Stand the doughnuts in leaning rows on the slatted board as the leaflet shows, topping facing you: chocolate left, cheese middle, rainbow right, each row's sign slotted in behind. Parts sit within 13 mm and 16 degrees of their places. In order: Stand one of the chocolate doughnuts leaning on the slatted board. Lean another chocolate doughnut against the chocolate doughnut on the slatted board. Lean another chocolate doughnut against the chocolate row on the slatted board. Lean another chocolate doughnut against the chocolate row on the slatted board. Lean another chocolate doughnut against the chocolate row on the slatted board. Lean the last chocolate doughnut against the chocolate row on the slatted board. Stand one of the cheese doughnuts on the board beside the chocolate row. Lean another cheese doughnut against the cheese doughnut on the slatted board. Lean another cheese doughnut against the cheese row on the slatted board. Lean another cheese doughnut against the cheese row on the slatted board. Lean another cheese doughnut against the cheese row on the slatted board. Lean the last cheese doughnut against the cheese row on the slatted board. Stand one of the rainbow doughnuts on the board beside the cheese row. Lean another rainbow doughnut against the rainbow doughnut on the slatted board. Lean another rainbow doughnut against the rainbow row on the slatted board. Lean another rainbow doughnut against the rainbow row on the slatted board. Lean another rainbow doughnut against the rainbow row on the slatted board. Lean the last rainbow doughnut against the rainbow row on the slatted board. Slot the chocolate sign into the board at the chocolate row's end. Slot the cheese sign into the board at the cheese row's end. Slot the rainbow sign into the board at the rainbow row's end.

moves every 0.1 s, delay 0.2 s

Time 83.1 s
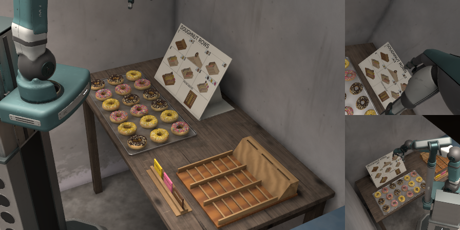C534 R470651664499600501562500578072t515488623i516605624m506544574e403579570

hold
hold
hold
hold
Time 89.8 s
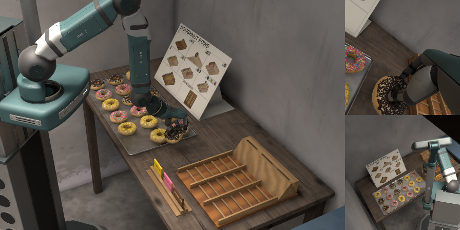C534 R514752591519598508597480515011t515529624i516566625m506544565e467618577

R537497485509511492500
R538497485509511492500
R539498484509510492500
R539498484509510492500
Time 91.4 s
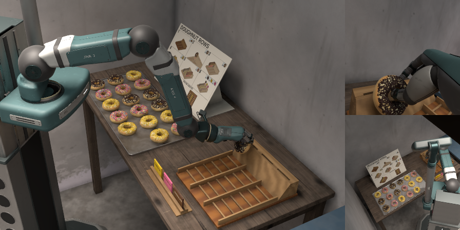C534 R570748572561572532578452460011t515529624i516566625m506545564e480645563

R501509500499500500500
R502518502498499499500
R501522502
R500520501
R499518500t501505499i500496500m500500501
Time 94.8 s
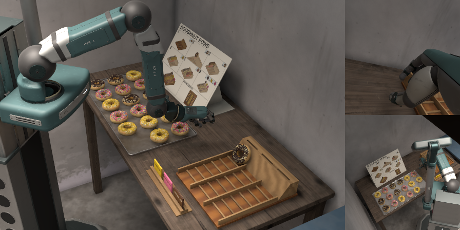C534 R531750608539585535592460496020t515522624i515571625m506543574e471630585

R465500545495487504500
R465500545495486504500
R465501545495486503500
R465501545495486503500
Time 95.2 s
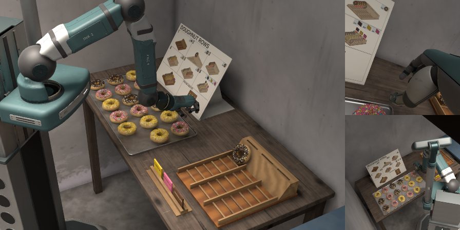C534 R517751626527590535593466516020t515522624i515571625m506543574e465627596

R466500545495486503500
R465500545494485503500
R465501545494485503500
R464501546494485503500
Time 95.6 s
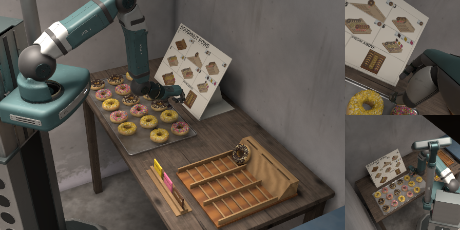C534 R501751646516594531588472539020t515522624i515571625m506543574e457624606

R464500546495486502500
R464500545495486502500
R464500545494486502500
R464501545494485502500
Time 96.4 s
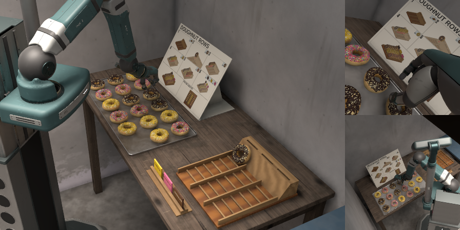C534 R474752680502598518567485573020t515522624i515571625m506543574e438622623

R463501544495487500500
R463500544495487500500
R463500545494487500500
R463501544494488500500
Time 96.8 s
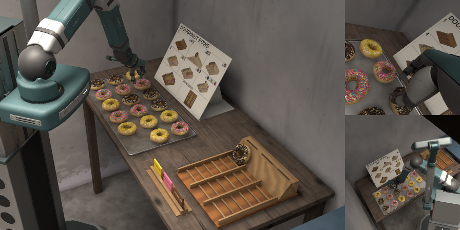C534 R460753698499600510551492585020t515522624i515571625m506543574e429625630

R464500544494488500500
R465500542495489500500
R467500540496489499500
R472501533496491499500
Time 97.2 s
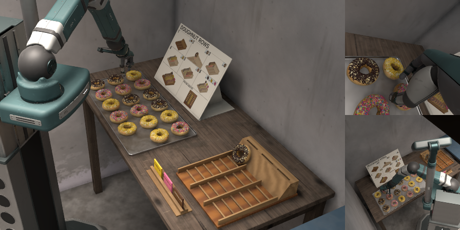C534 R445753715498600500535501594020t515522624i515571625m506543574e421632637

R478500525497494500500
R487500514499497500500
hold
hold
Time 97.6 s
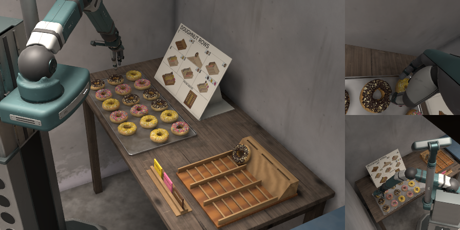C534 R435754728499600494524506597020t515522624i515571625m506543574e416638640

hold
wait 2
R500499500
hold
hold
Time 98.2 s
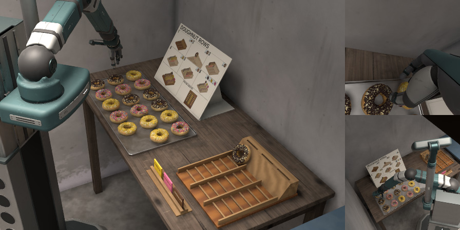C534 R434754728499600495524505597020t515522624i515571625m506543574e416638640

hold
R500511500
R501522501
R501531501
R501534500
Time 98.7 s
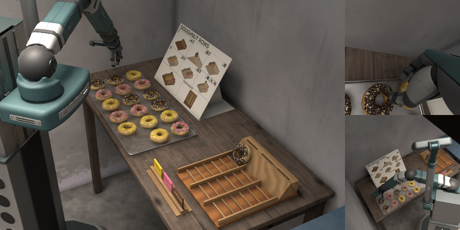C534 R434759729499600495524505597020t515522624i515571625m506543574e416642641

R500530499
R500522500
R500511500
hold
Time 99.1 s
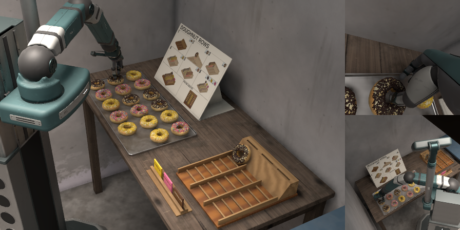C534 R435771729499600494524506597020t515522624i515571625m506543574e417652643

hold
Rt501505500i500497500
R500500500
Rt500505500i500497500
Rt500504500i500497500
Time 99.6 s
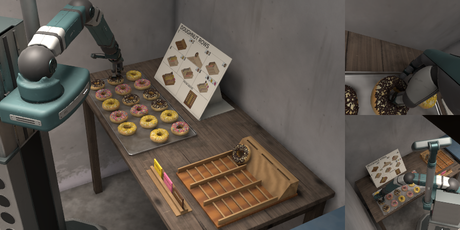C534 R435771729499600495524505597016t515525624i515570625m507543574e417653643

Rt499500500i500501500
Rt500503499i500497499m500501499
R500498500t501506499i501495499m500500497
R501488499
R503475497500501500500t500505499m500500497
R509465489502504501500t500505498i500494499m500500497
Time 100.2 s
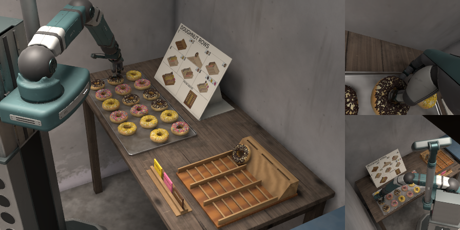C534 R435770729499600495524505597014t515527624i516568625m507543572e417651643

R516463479503506501500m500500497
R525472468504509501500t500505499m500500497
R532483460505512501500
R535493456506513502500t500506499m500500497
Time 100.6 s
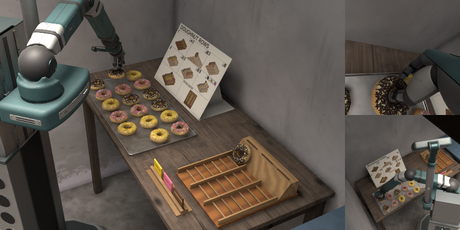C534 R441756721497600499532501595013t515528624i515568625m507543568e420635638

R536496455507514501500
R536498455507514501500
R536499455506514501500m500501498
R536500454506514501500
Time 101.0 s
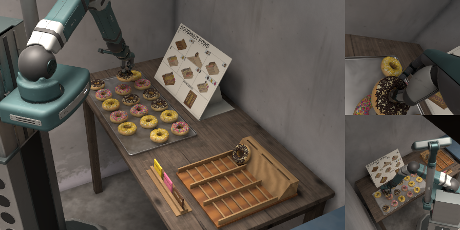C534 R453753705496600509548494588013t515528624i515567625m507543566e428627631

R536499455507514501500
R536499454507515500500
R536499454507515500500
R536499454507515500500
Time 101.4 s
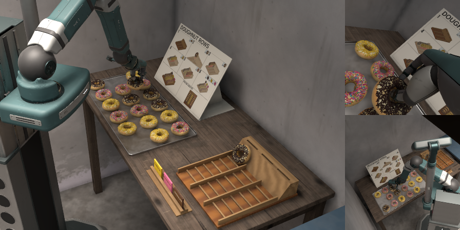C534 R467753687498598520565487575013t515528624i515567625m507544564e437624625

R536499454507515500500
R536499454507515499500
R535499454507515499500
R535499454507516499500
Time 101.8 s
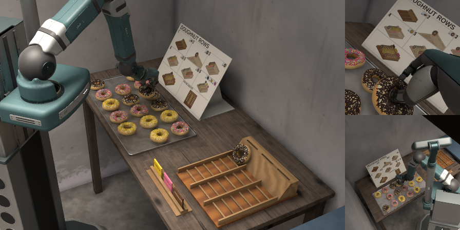C534 R482752669503595530579480557013t515528624i515567625m507544564e447623617

R535499454507516499500
R535500454507516498500
R535500454507516498500
R535500454507516498500
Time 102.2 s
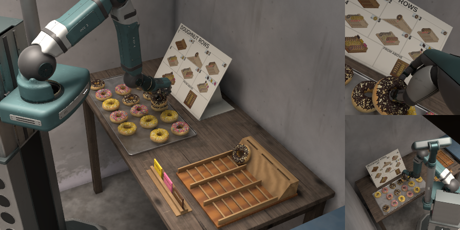C534 R498752649513591539590473533012t515528624i515567625m507544564e456625608

R535499454507515497500
R534499454507515497500
R534499454507515497500
R534499454507515496500
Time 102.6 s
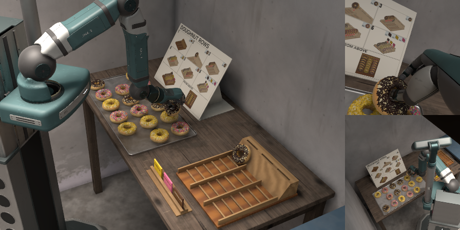C534 R511751633524587544594468512012t515528624i515567625m507544564e465629598

R534499454507514496500
R534499454507514496500
R534499454507514496500
R533500454506513496500
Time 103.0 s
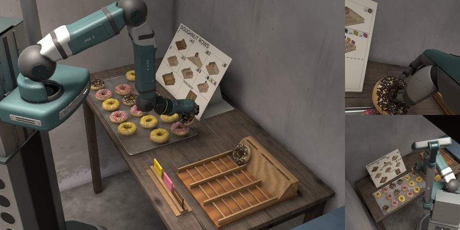C534 R525751615537581546593464489012t515528624i515567625m507544564e472633587

R534499454506512495500
R534499454506512495500
R534499454506512495500
R533500455506511495500
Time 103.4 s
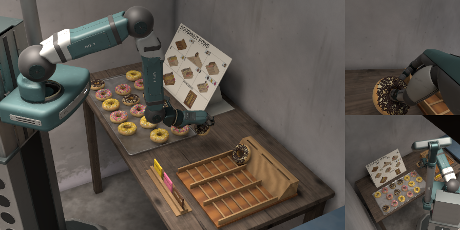C534 R540750597550574546586460469012t515528624i515567625m507544564e477638575

R532500455506511494500
R531501457506510494500
R528503461505509495500
R522506469503506496500
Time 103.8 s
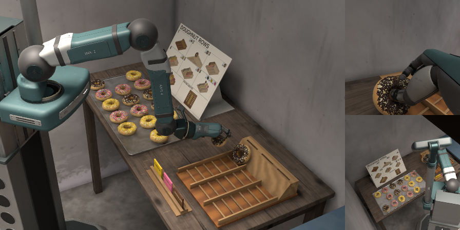C534 R555750577564564543576458451012t515529624i515567625m507544564e480645565

R515508478502504497500
R507506488
R502502495
R500500498500500500500
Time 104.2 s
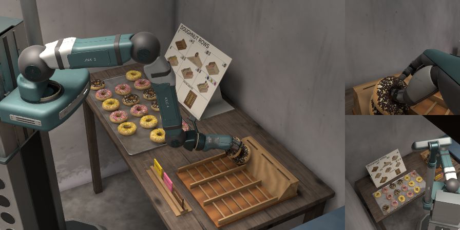C534 R562752568569560541571456444012t515529624i515567625m507544564e481651561

hold
hold
R499500499500500500500
R499503500
R499508500
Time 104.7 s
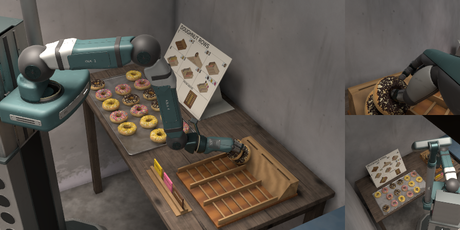C534 R563753568569560541571456444012t515529624i515567625m507544564e481651560

R500513500
R499515499
R499515499
R498513499
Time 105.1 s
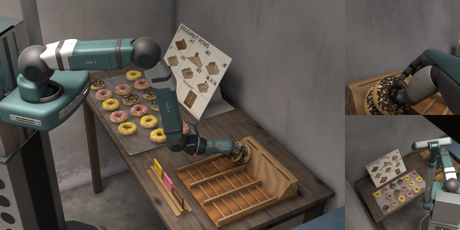C534 R562757568569560541571456444012t515529624i515567625m507544564e481656560

R499509499
R499505499
hold
hold
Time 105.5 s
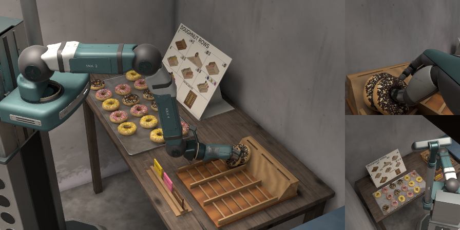C534 R562761568569560540570456444012t515529624i515567625m507544564e482660560

R500499500
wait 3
R501499500
hold
hold
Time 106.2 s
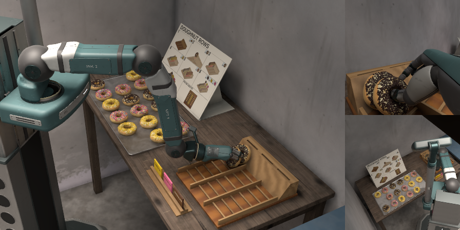C534 R562761568569560540570456444012t515529624i515567625m507544564e482659560

R500500500
Rt501504499
Rt500501500i500499500
Rt500499500i500501500
Rt500497500i500503500
Rt500497500i500503500
hold
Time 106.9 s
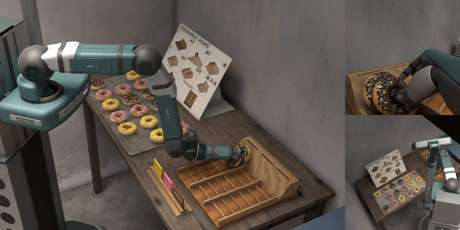C534 R562761568569560540570456444014t515527624i515568625m507544564e482659560

R498499499t500497500m500499503
R492494496500501500500m500500506
R485487494i500501500m500500506
R478478500499500502500t501498500m500500506
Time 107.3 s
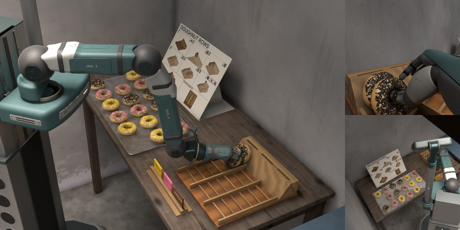C534 R562761567569560540570456444018t514524624i515570625m507544566e482658560

R474471511497497503500m500500505
R471477526495494505500
R468487537493491507500
R467495544492489508500
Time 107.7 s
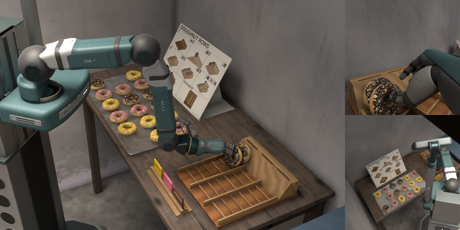C534 R552751569567563540572457446020t515522624i515571625m507544573e480644562

R466499545492488507500
R466501546492487507500
R466501546492487507500
R466500547492486507500
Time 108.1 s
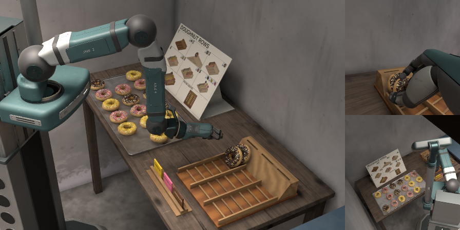C534 R538750585554574541584459463020t515522624i515571625m507544574e476636572

R465501547491485507500
R466500546491485506500
R465501546491484506500
R465501546491484506500
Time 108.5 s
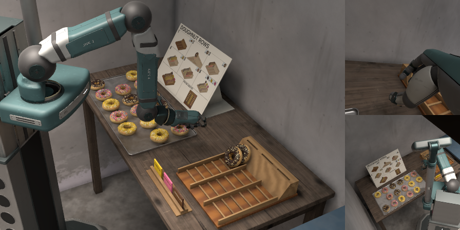C534 R523751603538583540592465485020t515522624i515571625m507544574e471629583

R466500546491484505500
R467500545491484505500
R467500545491483504500
R467501544491483504500
